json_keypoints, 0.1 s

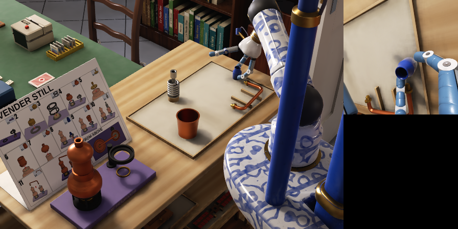R 619 -186 45, 20 42 -89, -39 -80 -46, 110, tips 0 -117 122, 31 18 147, -31 17 146. Base. Camera -781 841 1221, 68 -37 -63, -48 -88 0
{"arm": {"points": [595.0, -235.8, 150.9, 644.4, -134.1, 74.7, 594.4, -237.4, 14.6], "thumb": [0.0, -117.3, 122.1], "index": [30.7, 17.6, 146.5], "middle": [-30.9, 17.4, 146.5]}, "base": [0.0, 0.0, 0.000]}

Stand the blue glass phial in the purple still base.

{"arm": {"points": [595.1, -235.6, 151.2, 643.9, -135.3, 74.1, 595.2, -235.9, 15.6], "thumb": [0.0, -116.9, 122.6], "index": [25.3, 14.6, 146.5], "middle": [-25.6, 14.4, 146.5]}, "base": [0.1, 0.1, 0.000]}
